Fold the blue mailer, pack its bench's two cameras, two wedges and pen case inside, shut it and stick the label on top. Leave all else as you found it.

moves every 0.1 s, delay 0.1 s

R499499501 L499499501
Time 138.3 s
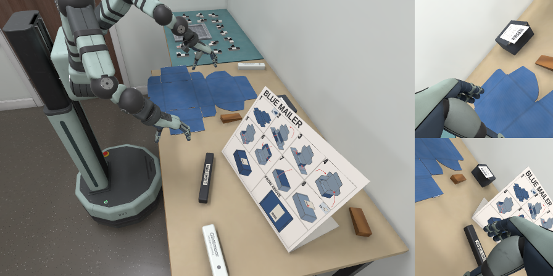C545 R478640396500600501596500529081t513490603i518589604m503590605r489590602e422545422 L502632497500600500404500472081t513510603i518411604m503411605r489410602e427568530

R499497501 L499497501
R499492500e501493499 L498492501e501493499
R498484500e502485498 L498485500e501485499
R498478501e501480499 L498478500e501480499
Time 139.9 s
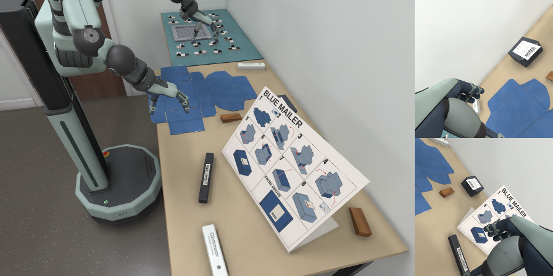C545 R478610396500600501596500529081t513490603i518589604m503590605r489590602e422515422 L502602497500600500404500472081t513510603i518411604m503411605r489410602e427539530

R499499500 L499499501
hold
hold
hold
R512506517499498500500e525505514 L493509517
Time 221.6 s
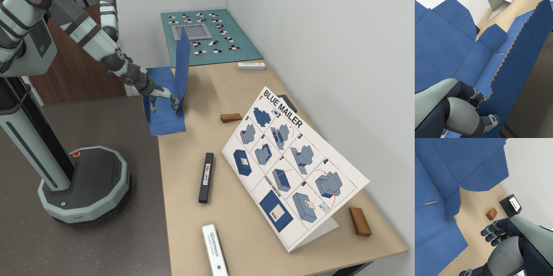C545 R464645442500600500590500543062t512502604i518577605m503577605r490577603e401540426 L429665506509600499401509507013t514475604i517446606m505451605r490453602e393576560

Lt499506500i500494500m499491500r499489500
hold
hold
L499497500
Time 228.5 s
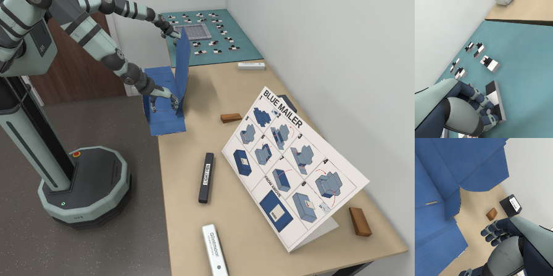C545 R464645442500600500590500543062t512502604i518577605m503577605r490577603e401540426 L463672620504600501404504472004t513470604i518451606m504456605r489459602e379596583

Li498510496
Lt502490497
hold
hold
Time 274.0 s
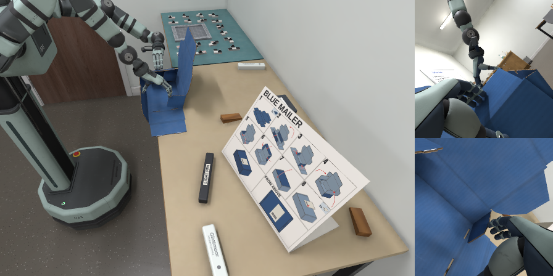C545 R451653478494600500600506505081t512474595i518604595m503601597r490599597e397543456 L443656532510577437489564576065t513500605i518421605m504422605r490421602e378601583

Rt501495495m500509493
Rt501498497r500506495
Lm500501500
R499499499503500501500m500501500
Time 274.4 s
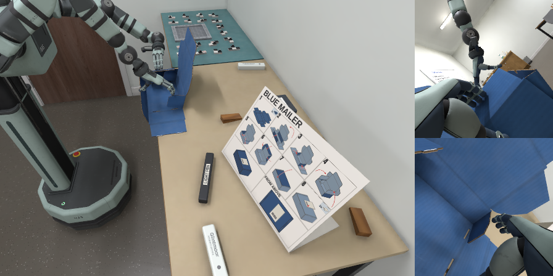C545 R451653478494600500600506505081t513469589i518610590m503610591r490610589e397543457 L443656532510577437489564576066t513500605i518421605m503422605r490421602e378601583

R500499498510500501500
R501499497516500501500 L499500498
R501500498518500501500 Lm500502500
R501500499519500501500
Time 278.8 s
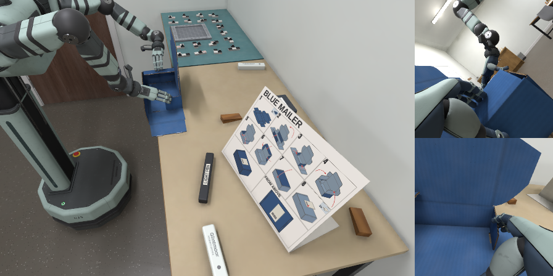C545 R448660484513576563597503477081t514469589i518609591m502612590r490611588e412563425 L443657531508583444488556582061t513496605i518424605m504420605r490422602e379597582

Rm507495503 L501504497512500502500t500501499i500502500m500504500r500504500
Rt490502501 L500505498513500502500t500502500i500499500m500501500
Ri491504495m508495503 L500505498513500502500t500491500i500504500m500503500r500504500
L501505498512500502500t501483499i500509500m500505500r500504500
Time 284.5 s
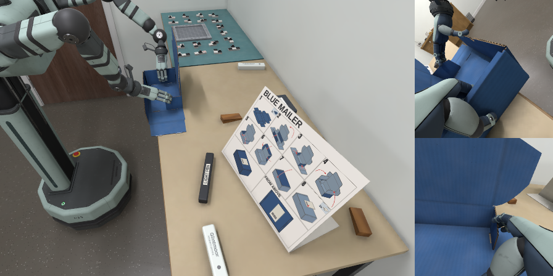C545 R449660484513576563597503477081t513469588i518609590m502612590r490611588e412563426 L446670534500600504489496599014t513468602i517441604m504442604r489443601e392577563

Rt491502500i481511484m514478507 L499509502499500500500
Rt492502501 L499508503492500500500
L498507505487499500500
Rt493502501 L498505505484499499500r500504500
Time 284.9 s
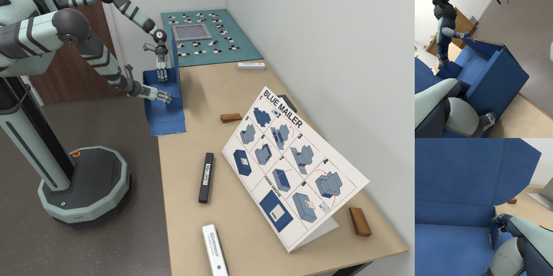C545 R449661484513576563597503477081t513468588i519609590m503612590r490611588e412563426 L446670534501600497489503599012t513467601i517442604m504442603r489443601e391579565

Rm514477507 L499504504484500498500t504476487i500519494m500509498
Rt493502501 L499502504484500498500t504478489i500519494m500509498r501505499
Ri480512483 L498499503486500498500i500518494
Rm514477507 L498497505490500499500t504478488i499516495
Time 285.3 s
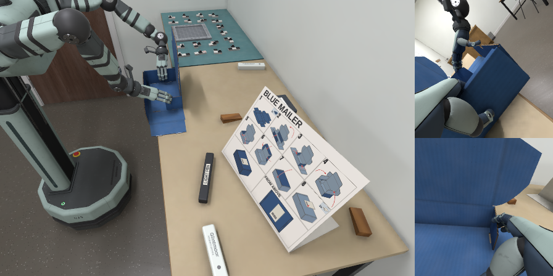C545 R449661483513576563597503477081t515468588i519609590m503612590r490611588e412563426 L446671535503597475489525596004t513463601i518446603m504447603r490447601e387590573

Rt493502502 L498496505492501499500i499514495m500503499r500501500
Rm514476508 L498495504492501499500t504475486
Ri479512483 L498494504492500499500
Rt491502501 L498493502492500498500t504474485i499513496r500502500
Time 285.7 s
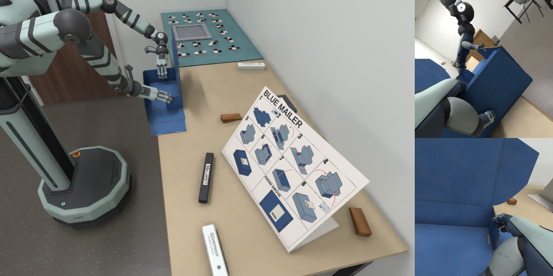C545 R449661484513576563597502477081t517468589i519609590m503612590r490611588e412563426 L446670536503595470489530595004t513465602i518448603m504448603r490448601e386593575

Rt490502501i478511482m514475507 L498492501494501498500
Rt489502501i478511482 L499493499500501499500
Ri477511482m513474507 L499494497505501500500
Rt489503501 L499495496507501501500
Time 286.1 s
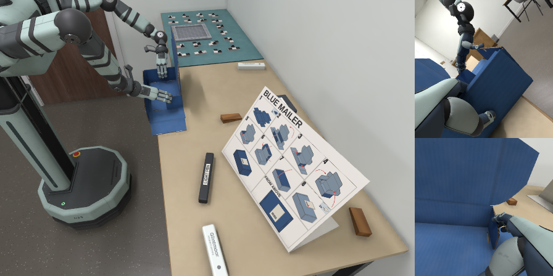C545 R449661484514576563597501477081t516468589i520609590m504612590r490611588e412563426 L446669537503596474489527596004t513465602i517448604m504448603r490449601e386591575

R500506497500501500500t489503501 L500497495508501501500t504472484i499516494m500506498r500503499
Ri476511482 L500498495509500501500
Rm513474508 L500499495508500501500
Rm513473508
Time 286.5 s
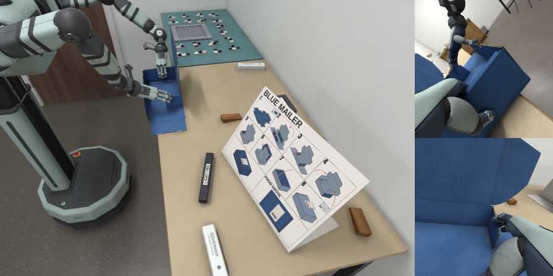C545 R449661484513577563597502477081t515468588i519609590m504612590r490611588e412563426 L445669536502599487488513599003t513464602i516448604m504448604r490449601e388582571

Ri476512482 L500499497501500500500t505472483i501516494r500503499
hold
Rm512473507
Ri476512481
R500499496
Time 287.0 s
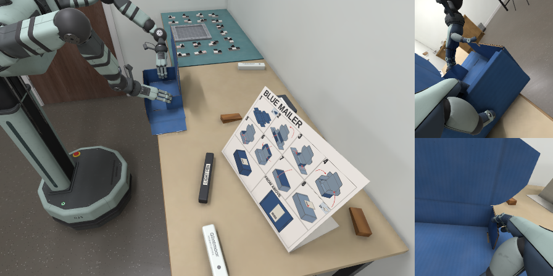C545 R449660484513577563597502477081t514469588i519610591m503612590r490611588e412563426 L446669536501599490488510599003t513464602i517448604m504448604r489449601e389581570

R499486495498500499500i476512480m512472507
R500479495494498499500
R500482496489496500500t501500501
R499489496484495500500
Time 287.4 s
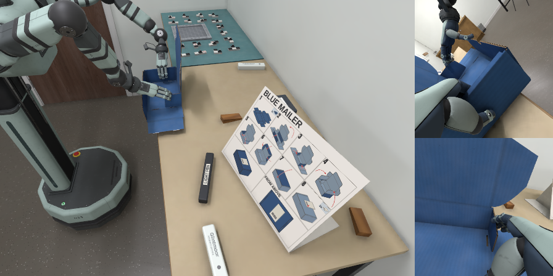C545 R449655482511581558598501480081t506471589i519608591m503609592r490611588e410557426 L446668535501599489489511599003t513464602i517447604m504448604r489448601e389580570

R499492496483494501500t504499500i482510484m509482504
R499494496482493501500t505498499i502492509m500512498
R499496495482493501500i508487516m494523495
R499496495482494501500i509489513m493522493
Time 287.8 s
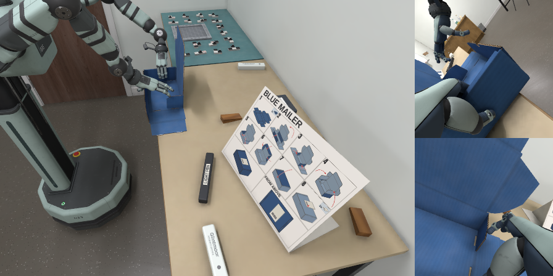C545 R448653480506593535599498490081t511469589i510623575m509590599r490611588e406549434 L446669536501599489489511599003t513463602i517447604m504448604r489448601e389580570

R498495495482494501500i505489511m496514494
R498495496482493501500m498507496
R498496496482493502500i500497503
R499496497487495501500i500499501
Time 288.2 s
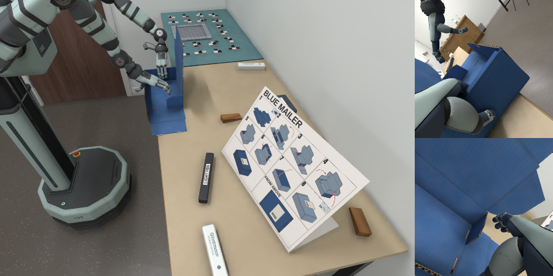C545 R448652478501600509600499501081t512469589i518610589m503609592r490611588e402544444 L446669536501599489489511599003t513463602i517447604m504448604r489448601e389580570

R499498498494498500500
hold
R499500499500500500500
hold
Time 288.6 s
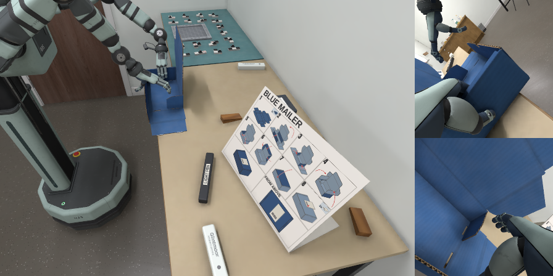C545 R448651477501600500600499504081t512469589i518610589m503610591r490611588e400543448 L446669536501599489489511599003t513463602i517447604m504448604r489448601e389580570

Ri500499501
Rt500504504i500495505m500497502r500499501
Rt501510509i500490510m500491508r500494505
Rt501516511i500484512m500487510r500487510
Rt501517510i500483510m500486510r500484511
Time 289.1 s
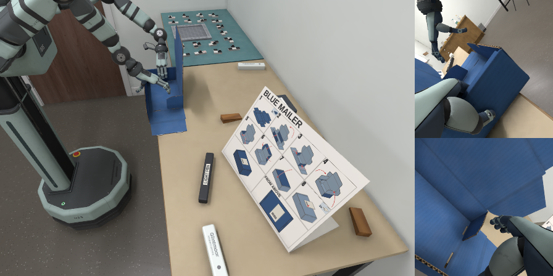C545 R447651477500600500600500504081t513477597i518602598m503603598r490605593e400543448 L446669536501599489489511599003t513463602i517447604m504448604r489448601e389580570

Rm500489507r500489508
Rm500491505r500492505
Rr500495503
Rm500497501r500496502
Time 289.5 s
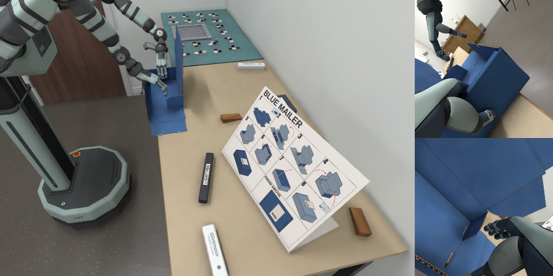C545 R447651477500600500600500504081t514489603i518590604m504592605r490593601e401543448 L446669536501599489489511599003t513463602i517447604m504448604r489448601e389580570

Rt499500500
Lt503473484m500507497r501504499
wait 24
Lt503473483r500505498
hold
R498499500500499500500
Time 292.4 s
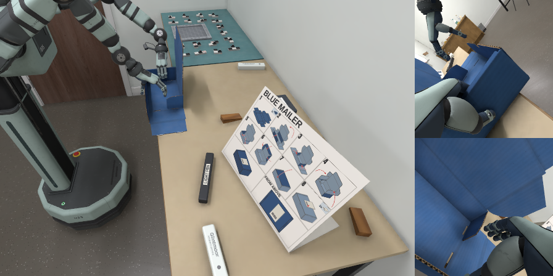C545 R447651477500600500600500504081t513489603i518590604m504590605r490590602e401543448 L446669536501599489489511599003t513464602i517447604m504448604r490449602e389580570

R492498510500493500500 L499499499
R485496521500486500500 L500499499
R481495526500483500500 L501499499
R480495527500483501500 L501499500
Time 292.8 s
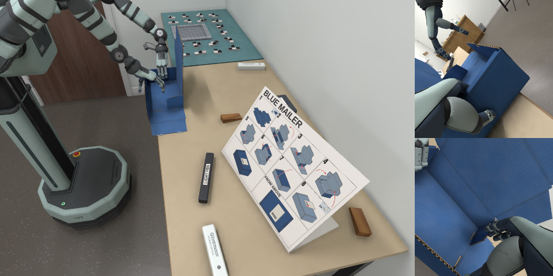C545 R443650483501600500598499518081t513489603i518590604m504590605r490590602e399542449 L446669536501599489489511599003t513464602i517447604m504448604r490449601e389580570

R480495528500483501500
R481495527500482500500 L500499499
R481495527501482500500 L501499499
R481495526501483500500 L501499500
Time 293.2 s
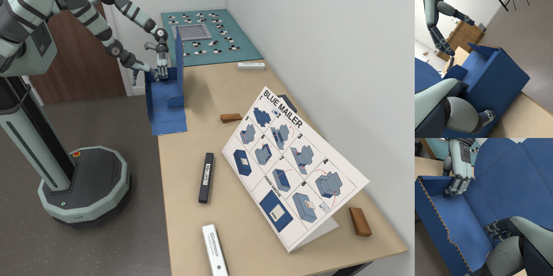C545 R435648496500600500590500544081t513489603i518590604m504590605r490590602e397540452 L447669536501599489489511599003t513464602i517447604m504448604r490449601e389581570

R483496525500483501500
R486498524501483501500 L501499499
R491501530503484503500
R496505536505485506500 L501499499
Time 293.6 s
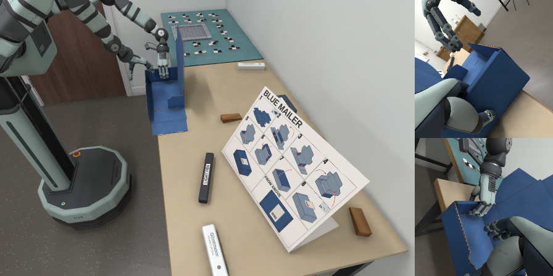C545 R428647507500600501576500565081t513489603i518590604m504590605r490590602e396540454 L448669536501599489489511599003t513464602i517447604m504448604r490449601e389582569

R499507537506485507500 L501499499
R501507534506485506500 L501499499
R500504521504490504500
R499501507502497501500
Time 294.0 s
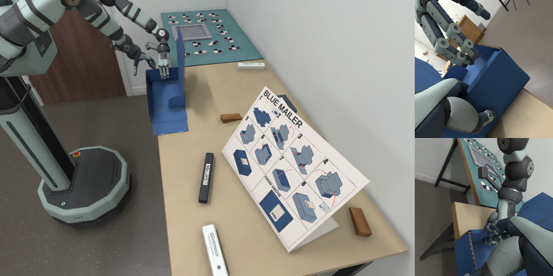C545 R428650523490599507560501580081t513489603i518590604m504590605r490590602e401548456 L449669536501599489489511599003t513464602i517447604m504448604r490449601e390583569

hold
hold
hold
hold
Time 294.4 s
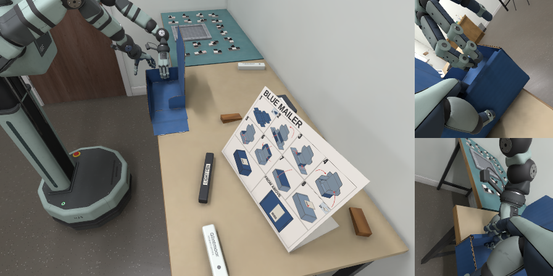C545 R428650524489599508559500581081t513489603i518590604m504590605r490590602e402549456 L448669536501599489489511599003t513464602i517447604m504448604r490449601e390583569

hold
L497498498
L497497498
hold
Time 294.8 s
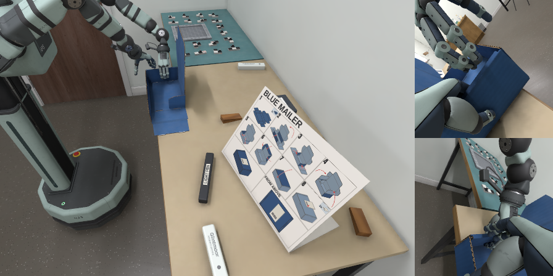C545 R428650524489599508559500581081t513489603i518590604m504590605r490590602e402550456 L448668536501599489489511599003t513464602i517447604m504448604r490449601e390582569

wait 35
Li499516494m500508496r501505498
hold
hold
hold
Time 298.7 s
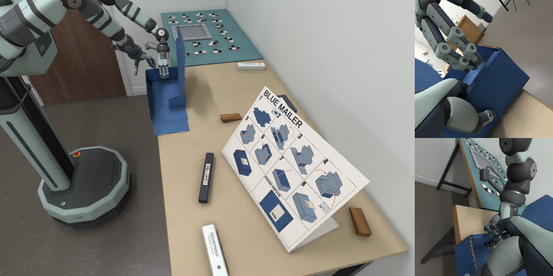C545 R428650524489599508559500581081t513489603i518590604m504590605r490590602e402549456 L448668536501599489489511599003t513464602i516447604m503448604r490449601e390582569

hold
hold
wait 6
R499505499 L499500499
R499512500
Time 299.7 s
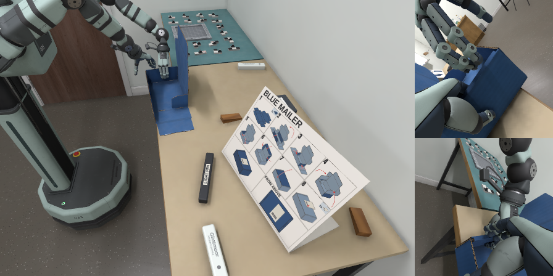C545 R428650524489599508559500581081t513489603i518590604m504590605r490590602e402549456 L448668536501599489489511599003t513463602i516447604m503448603r490450601e390582569

R499515501 L499500499
R499514500
R497512498 L499498498
hold
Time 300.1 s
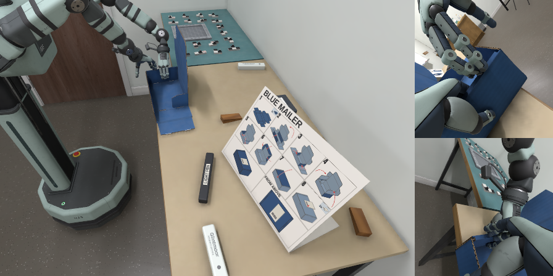C545 R429654525491599510559497580081t513489603i518590604m504590604r490590602e403553457 L448669536501599490488510599003t512464602i515447604m503448603r490450601e390583569

Rm499500502
Rm498500502
hold
Rm498499503
